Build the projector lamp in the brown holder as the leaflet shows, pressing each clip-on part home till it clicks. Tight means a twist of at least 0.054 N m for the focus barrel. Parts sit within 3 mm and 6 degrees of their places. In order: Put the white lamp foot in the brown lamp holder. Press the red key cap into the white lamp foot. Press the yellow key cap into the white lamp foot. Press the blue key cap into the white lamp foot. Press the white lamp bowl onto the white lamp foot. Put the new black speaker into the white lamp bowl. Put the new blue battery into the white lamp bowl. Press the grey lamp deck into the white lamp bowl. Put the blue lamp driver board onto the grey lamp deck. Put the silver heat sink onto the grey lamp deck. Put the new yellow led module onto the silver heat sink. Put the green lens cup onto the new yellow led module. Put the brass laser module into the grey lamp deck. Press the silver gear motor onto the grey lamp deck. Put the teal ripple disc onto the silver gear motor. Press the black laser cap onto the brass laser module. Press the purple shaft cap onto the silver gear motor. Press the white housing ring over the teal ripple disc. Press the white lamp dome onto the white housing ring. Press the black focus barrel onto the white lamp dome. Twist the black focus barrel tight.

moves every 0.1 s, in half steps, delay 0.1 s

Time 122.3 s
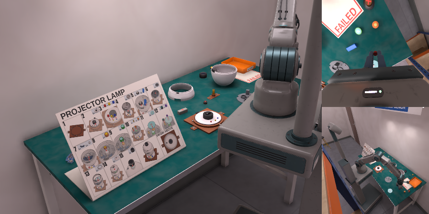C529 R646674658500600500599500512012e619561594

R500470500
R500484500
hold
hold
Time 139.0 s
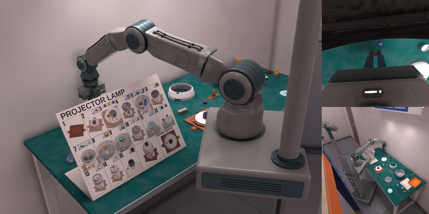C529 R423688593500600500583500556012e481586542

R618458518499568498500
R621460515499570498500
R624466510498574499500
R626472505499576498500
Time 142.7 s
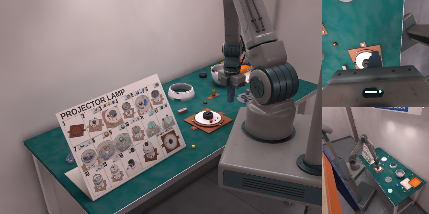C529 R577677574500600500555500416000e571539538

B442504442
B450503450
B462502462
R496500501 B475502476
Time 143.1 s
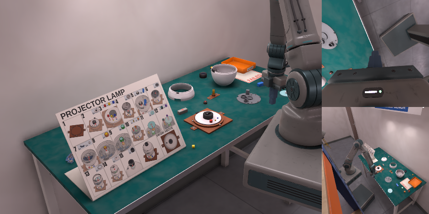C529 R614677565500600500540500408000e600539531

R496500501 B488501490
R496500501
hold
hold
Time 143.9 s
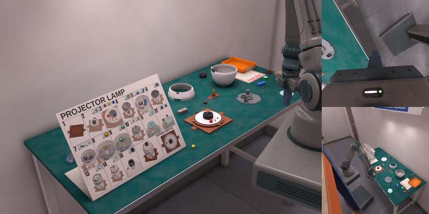C529 R620677562500600500538500407000e603539530

R467498488500474500500
R445496480498458501500
R430496474498444501500
R413496467498430501500
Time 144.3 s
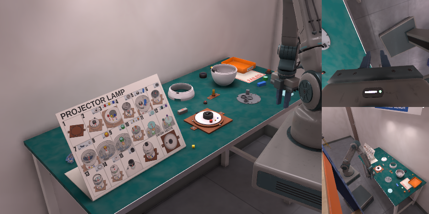C529 R612677559499600499558500418028e599537527

R399498463498420501500
R392500458498414501500
R392500458498412501500
R392502458498414501500
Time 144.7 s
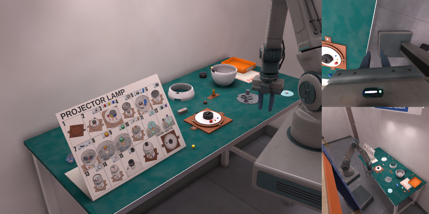C529 R591676552500600498593500464028e590535522

R392504461497414500500
R392508461496414501500
R392512458496412501500
R395514458497414500500
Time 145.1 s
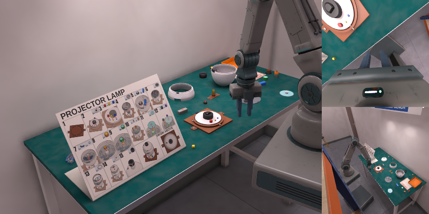C529 R568678543501600496596500527028e579537518

R392516461500414500500
R392520461498414501500
R394524460497414500500
R400524462499418498500
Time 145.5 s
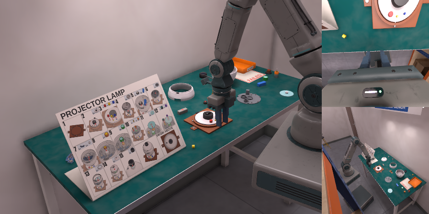C529 R545681535504600497561500579028e565542516

R406524465499424498500
R421522471500436500500
R437520479500448500500
R453516483500462500500
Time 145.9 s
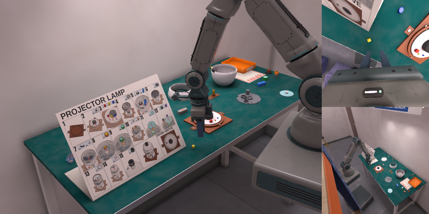C529 R527686528506600499513500599028e555548514

R468510489500476500500
R485504494500488500500
R496502498
hold
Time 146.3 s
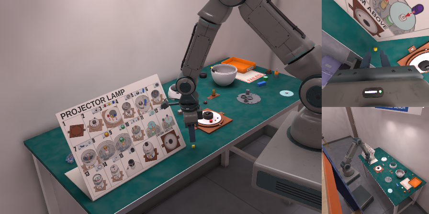C529 R521688526507600500497500600028e552550513

hold
R501510502500500497500
R501522502501498492500
R500532500
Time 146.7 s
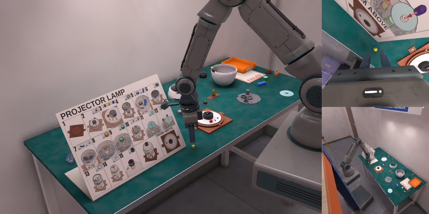C529 R521690526508600500497500600028e550553513

R500532500501500494500
R500528500
R500524500
R500516500
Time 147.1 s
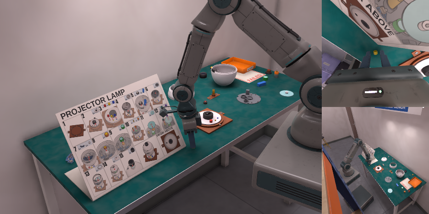C529 R521696526512599500497500600028e545558514

R500510500
R500506500
hold
hold
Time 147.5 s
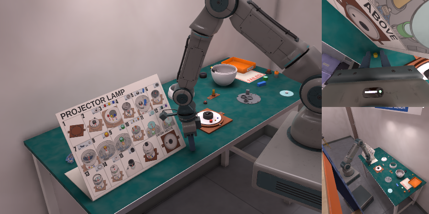C529 R521698526512599500497500600028e545559514

R500500500500500500472
hold
hold
hold
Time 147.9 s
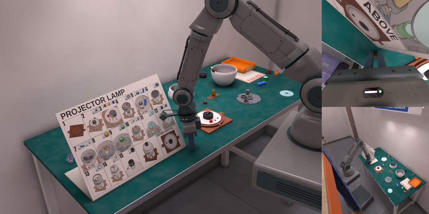C529 R521698526512599500497500600012e545559514

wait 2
R501486502500498500500
R504472502500494500500
R511466507500490500500
R520470512500488500500
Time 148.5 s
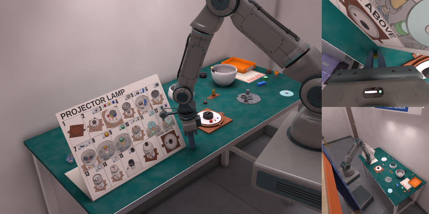C529 R522695526512599501494500600012e547555514

R533472519500484503500
R545476528498480507500
R556478535497478512500
R561480541495478517500
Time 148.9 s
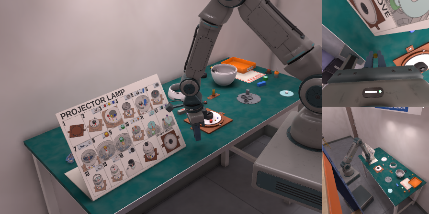C529 R529689531508600502481500598012e557549518

R567482546493478521500
R570486549492478525500
R570490552490480526500
R567494552488482527500e649512578
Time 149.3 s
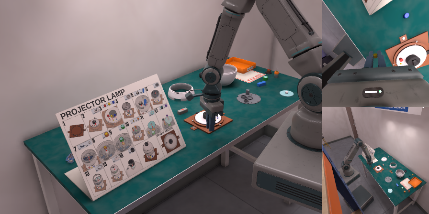C529 R545685542491599496464500593012e581546532

R564496554487484528500e659526570
R563496557487486528500e668538560
R565498558485490530500e674554551
R566502563485494532500e683574541
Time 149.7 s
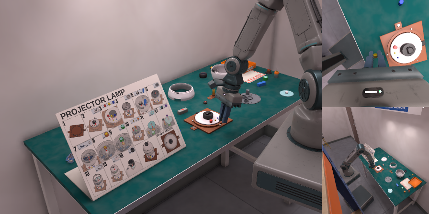C529 R558685554472595485455501589012e615553545

R568504569482496535500e685594526
R568508569482498535500
R562510565483500534500
R553514560487500531500
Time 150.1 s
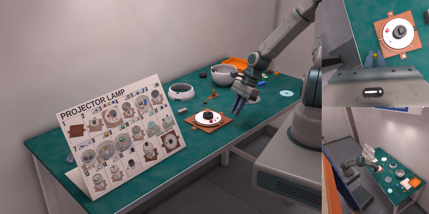C529 R570686566453584474453501588012e649574548

R545516556487500528500
R537518550486500524500
R530522540488500520500
R520524528491500515500
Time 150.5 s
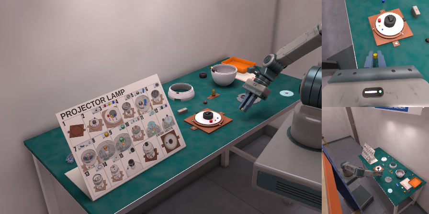C529 R580690578437570466452500588012e662593549

R514526517496502511500
R507528509
R502528503498500501500
R500520500
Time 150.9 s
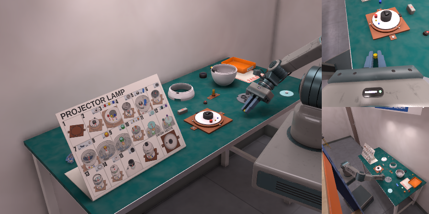C529 R582695581433565465453500588012e664602549

R499510498500500500516
hold
hold
R498500501
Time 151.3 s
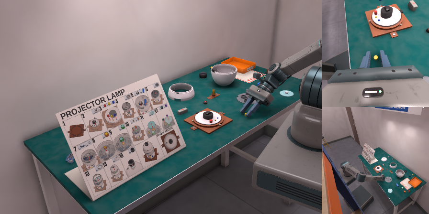C529 R582697581433565464453500588028e663603550

R500498500
R500490500500498500500
R501480502502496496500
R501476502507494489500
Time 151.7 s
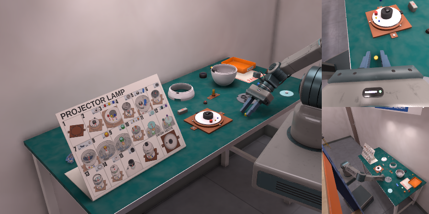C529 R582695581434566464452500588028e663601550

R501478502511494481500
R503482500516492472500
R504484502523488464500
R503486500526488459500
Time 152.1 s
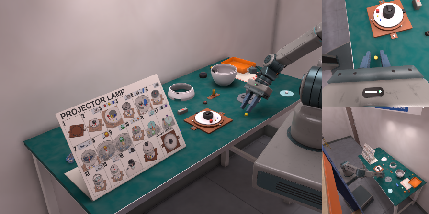C529 R583691581450581469446500584028e655585551

R504488502528488455500
R504494502531488455500
R502498503532488457500
R504498502530490461500
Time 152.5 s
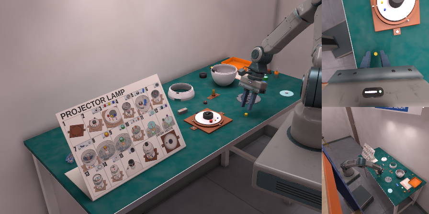C529 R584689582484598488439500579028e633565550

R504498502527492466500
R503498500520494477500
R501500502513496484500
R501500502
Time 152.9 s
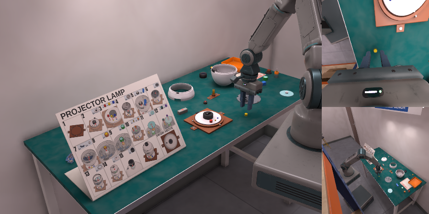C529 R584689582499600500436500577028e614556547

hold
hold
R506514501
R506526501
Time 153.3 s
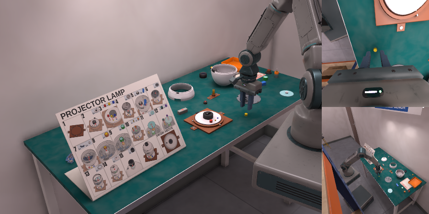C529 R584690582500600500436500577028e613556547

R504524502502500499500
R500514500
R500516500
R500522500
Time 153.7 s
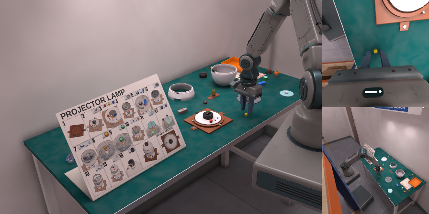C529 R585694582500600501436500577028e611559549

R500520500
R499514498
hold
R500502500
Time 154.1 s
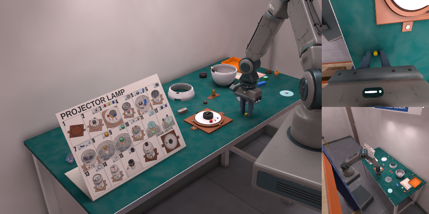C529 R585697582500600501436500577028e610561551

hold
R502500499500500500472
hold
hold
R500500500
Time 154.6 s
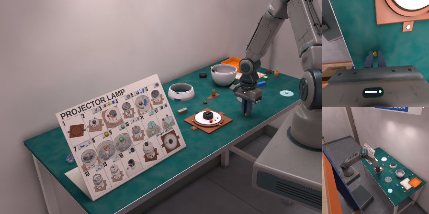C529 R585698582500600501436500577012e610561551

hold
hold
R497486500
R493470498
R480456491
